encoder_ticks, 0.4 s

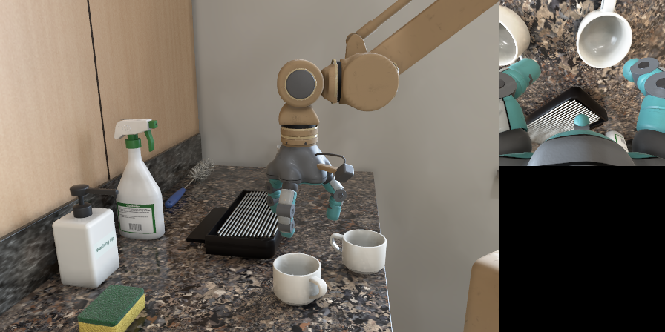R joints -55 24 127 0 90 -10, 328 423 137, 1 0 -100, 42 91 0, 96, tips 0 -59 120, 50 29 120, -50 29 120. Torso joints 141. Camera -202 831 404, 83 -49 -27, -51 -86 -3
1422,2326,3496,2043,3072,1936,96,0,-59,120,50,29,120,-50,29,120,141

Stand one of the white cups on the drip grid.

1373,2366,3544,2047,3070,2017,97,0,-59,119,51,30,120,-51,30,120,141
